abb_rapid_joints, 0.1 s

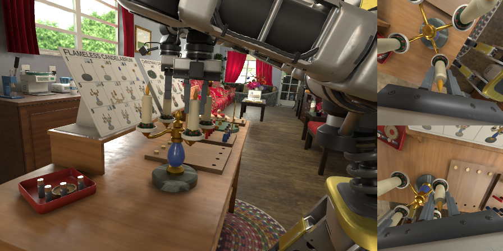R joints 113 19 -105 75 -67 89 27, 505 -82 261, 0 0 -100, 43 -90 0, 27. L joints 106 25 -88 109 -73 93 10, 366 47 249, 0 0 -100, -96 -27 0, 27. Torso joints 382. Base. Camera 185 566 340, 34 -91 -24, -93 -36 7
T_ROB_R: MoveAbsJ [113.2,19.0,-104.6,75.0,-67.4,89.4,27.4], vmax, fine, tool0;
T_ROB_R: g_MoveTo 26.5;
T_ROB_L: MoveAbsJ [106.5,25.2,-88.4,108.5,-73.2,93.2,9.8], vmax, fine, tool0;
T_ROB_L: g_MoveTo 27.0;
Set_torso [382.0];
Set_base [0.0,0.0,0.0];

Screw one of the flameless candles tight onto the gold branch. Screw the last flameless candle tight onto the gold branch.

T_ROB_R: MoveAbsJ [114.8,18.5,-107.2,74.8,-65.3,88.1,53.7], vmax, fine, tool0;
T_ROB_R: g_MoveTo 0.4;
T_ROB_L: MoveAbsJ [105.0,25.2,-86.5,108.8,-74.4,94.9,-16.6], vmax, fine, tool0;
T_ROB_L: g_MoveTo 0.0;
Set_torso [381.2];
Set_base [0.1,0.0,0.0];
